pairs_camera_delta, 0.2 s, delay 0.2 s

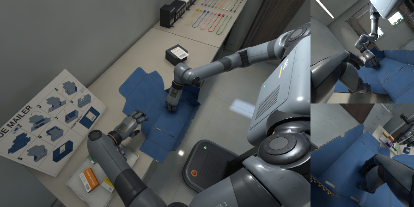R 113 14 874, 9 41 91, -51 80 -30, 22, tips 17 28 123, 25 67 125, 6 66 124, -14 66 121. L -67 102 712, 40 5 92, -47 87 16, 57, tips 17 -10 124, 27 -83 125, 6 -84 125, -16 -84 121. Base. Camera 1565, -4 -55 -84

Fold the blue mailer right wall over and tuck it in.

R: position x=+4 y=+7 z=+12 rotation rx=+1.8 ry=+0.9 rz=-0.3 grip=-1 thumb thumb_x=+0 thumb_y=+0 thumb_z=+0 index index_x=+0 index_y=-1 index_z=+0 middle middle_x=+0 middle_y=+1 middle_z=+1 ring ring_x=+0 ring_y=+0 ring_z=+0 | L: position x=+1 y=+43 z=+28 rotation rx=+4.3 ry=+2.8 rz=-1.5 grip=+1 thumb thumb_x=+0 thumb_y=+0 thumb_z=+0 index index_x=+0 index_y=+0 index_z=+0 middle middle_x=+0 middle_y=+0 middle_z=+0 ring ring_x=+0 ring_y=+0 ring_z=+0 | base forward=+0 left=+0 turn_left=+0.0
